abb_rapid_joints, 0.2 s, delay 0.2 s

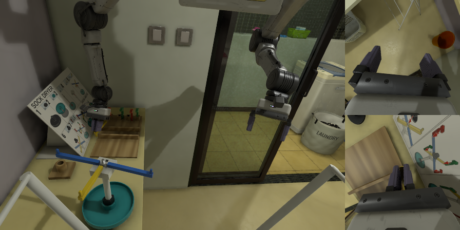R joints -22 54 -59 69 -83 -24 -26, 88 -497 63, 50 -1 -87, -1 -100 0, 10. L joints -46 -6 0 131 7 -56 146, 196 198 274, 48 -12 -87, -42 -90 -11, 94. Torso joints 758. Base. Camera 777 -31 645, -84 -13 -53, -20 98 8
T_ROB_R: MoveAbsJ [-21.6,54.4,-58.6,69.1,-83.3,-24.1,-25.8], vmax, fine, tool0;
T_ROB_R: g_MoveTo 10.2;
T_ROB_L: MoveAbsJ [-46.4,-5.6,0.3,131.0,6.7,-56.2,146.1], vmax, fine, tool0;
T_ROB_L: g_MoveTo 94.0;
Set_torso [758.2];
Set_base [0.0,0.0,0.0];

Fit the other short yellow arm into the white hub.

T_ROB_R: MoveAbsJ [-21.0,62.1,-58.5,88.0,-50.9,-28.3,-57.2], vmax, fine, tool0;
T_ROB_R: g_MoveTo 0.2;
Set_base [0.0,-0.1,0.0];
